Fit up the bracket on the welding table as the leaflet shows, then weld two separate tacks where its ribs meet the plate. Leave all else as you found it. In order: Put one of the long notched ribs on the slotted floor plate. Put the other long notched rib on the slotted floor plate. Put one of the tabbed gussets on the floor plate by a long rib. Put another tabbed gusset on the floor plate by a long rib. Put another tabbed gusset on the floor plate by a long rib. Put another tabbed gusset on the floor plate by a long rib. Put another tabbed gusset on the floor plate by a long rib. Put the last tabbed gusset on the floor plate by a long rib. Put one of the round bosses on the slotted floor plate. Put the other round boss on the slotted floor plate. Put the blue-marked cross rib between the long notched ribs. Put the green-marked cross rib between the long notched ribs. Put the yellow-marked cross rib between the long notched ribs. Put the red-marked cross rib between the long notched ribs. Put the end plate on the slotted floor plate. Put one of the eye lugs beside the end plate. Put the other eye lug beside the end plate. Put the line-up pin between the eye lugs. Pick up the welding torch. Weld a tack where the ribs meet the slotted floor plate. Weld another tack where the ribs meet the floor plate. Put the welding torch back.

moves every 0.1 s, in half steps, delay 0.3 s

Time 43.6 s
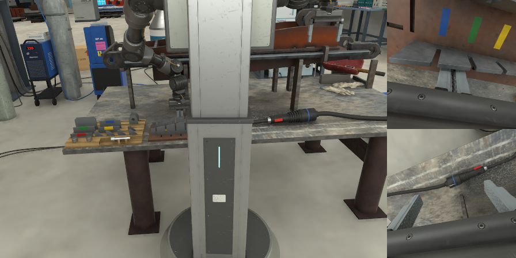C525 R641555593500600500400500507110e676476545 L475659621499600500400499493005e426556603

hold
hold
L500500500
hold
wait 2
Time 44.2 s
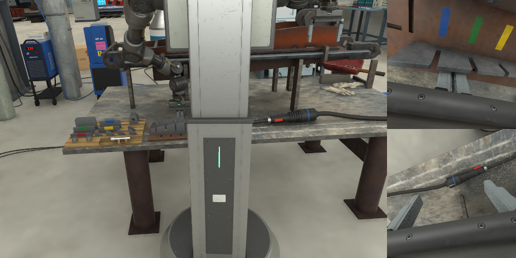C525 R641554593500600500400500507110e676476545 L475661621500600500400500493005e427557602

L500500500500500500517
hold
hold
hold
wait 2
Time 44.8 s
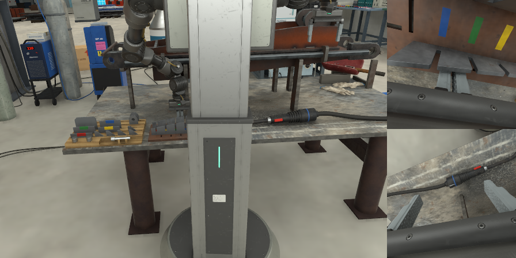C525 R641555593500600500400500507110e676476545 L475661621500600500400500493012e427557603

L500494500
L500482500
L499460501
L500430500
L497416500
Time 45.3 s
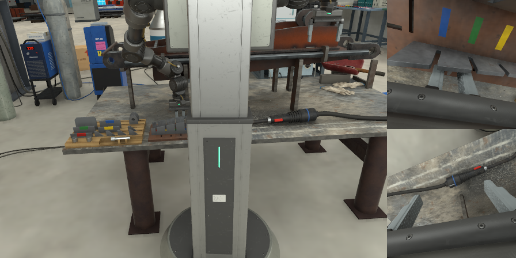C525 R641555593500600500400500507110e676476545 L475660621500600500400500493022e427557603

L494426497500504500500
L483446494500510500500
L469472489500522500500e467472501
L452492483499534501500
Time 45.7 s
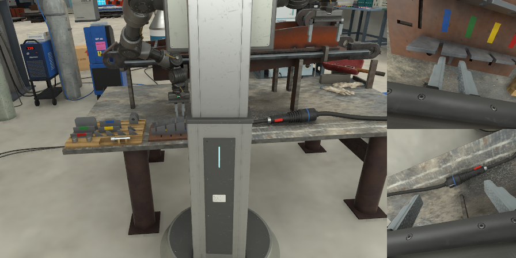C525 R641555593500600500400500507110e676476545 L475648621500600500400500493022e422552605

L435498477497546500500
L424500475499554499500
L419500473500558500500
L419500473500556500500
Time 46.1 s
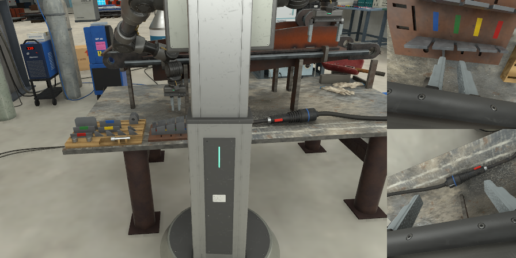C525 R641555593500600500400500507110e676476545 L471641619500600501400500504022e415546605

L421500475500556500500
L422502473500556500500
L422502473500556500500
L421506475500556500500e448470462
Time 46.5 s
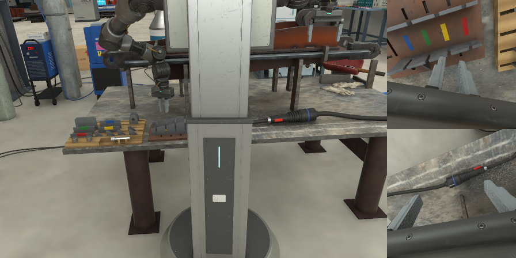C525 R641554593500600500400500507110e676476545 L453641614500600500411500546022e402541598

L421514475500558500500
L421522475500558500500
L422526473500556500500
L422526473500554500500
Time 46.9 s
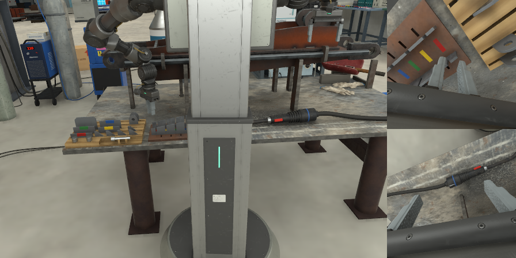C525 R641555593500600500400500507110e676476545 L437641608500600500436500577022e390536590

L432524477500548500500
L442522482500540500500
L463520489500528500500
L479516493500516500500
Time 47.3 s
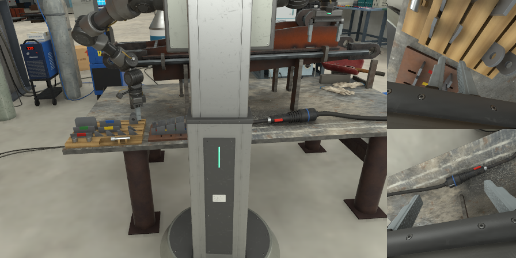C525 R641554593500600500400500507110e676476545 L421646603500600500471500596022e382533582

L492510497500508500500
hold
hold
L501508499
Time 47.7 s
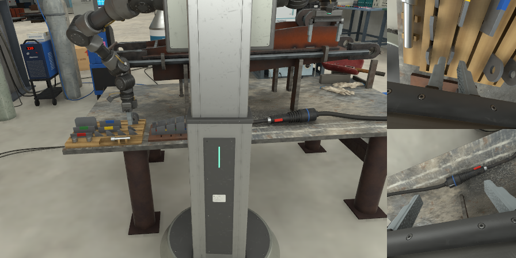C525 R641554593500600500400500507110e676476545 L412651601500600500492500600022e379532578

L501520499
L503530500
L501532501
L500528500e513514510
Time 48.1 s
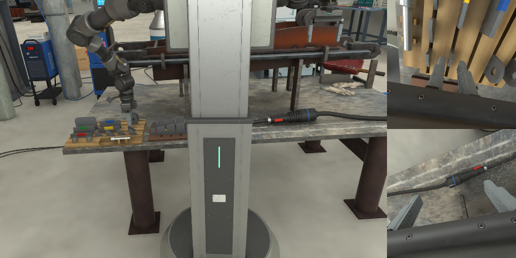C525 R641554593500600500400500507110e676476545 L412652600500600500494500600022e380533578

L500520500500498500478
L500510500
L500506500
hold
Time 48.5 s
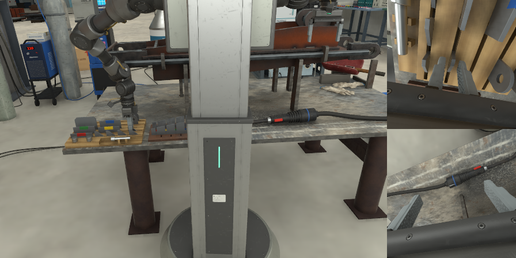C525 R641555593500600500400500507110e676476545 L412658600500600500494500600022e382537579

hold
hold
L500502500
hold
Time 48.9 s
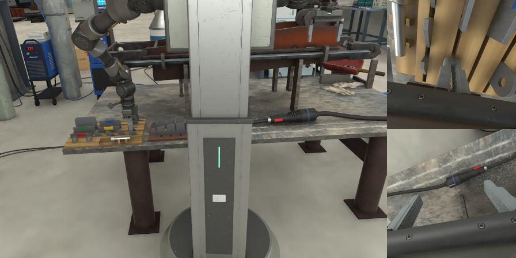C525 R641554593500600500400500507110e676476545 L412659600500600500493500600005e383538580

hold
L500486500
L500464500
L501428501
L507404501500494500500
L520402508500482500500
L534418514500470500500
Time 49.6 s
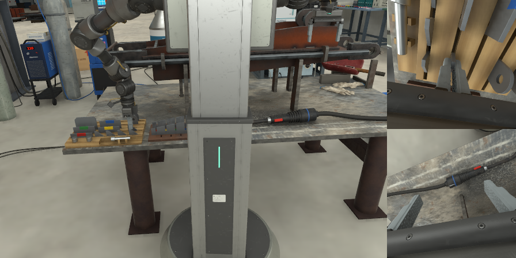C525 R641555593500600500400500507110e676476545 L412656600500600500493500600005e382536579

L550450521500456500500e511486528
L559478525500448500500
L564494527497444500500
L565498528499442499500
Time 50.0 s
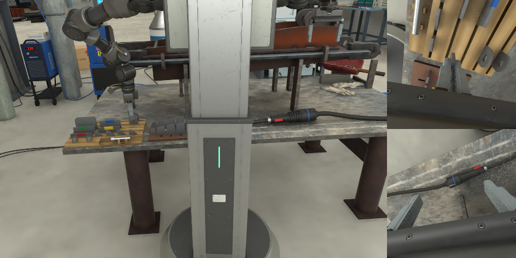C525 R641554593500600500400500507110e676476545 L415639601500600501484499599005e377526577

L565498528500440500500
L565500525500440500500
L565500528500442500500
L565500528500442500500
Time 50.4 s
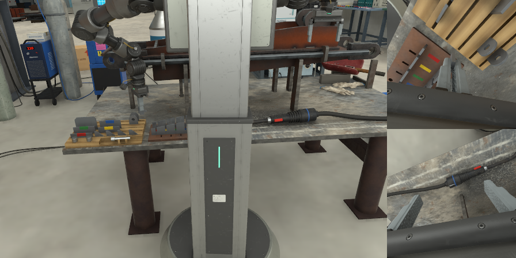C525 R641555593500600500400500507110e676476545 L428635607500600500445500584005e383529586

L567498530500440500500
L567500527500442500500e552518541
L565500525500442500500e554516540
L562500525500444500500
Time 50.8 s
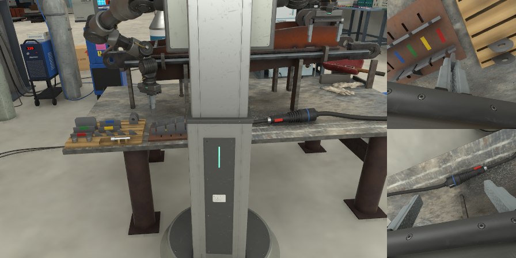C525 R641554593500600500400500507110e676476545 L442635613500600500416500554005e392534594

L554508523500450500500
L544522518500460500500
L530550513500474500500
L516574507501486499500
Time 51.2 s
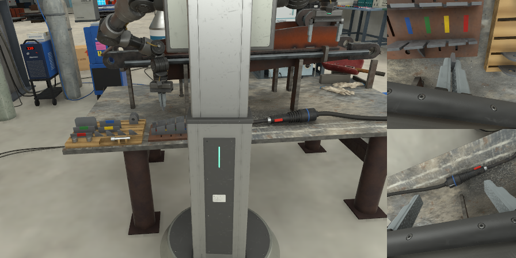C525 R641555593500600500400500507110e676476545 L455635618500600500401500515005e403538602

L504584499
L499576496e521536487
L497556494
L500534494
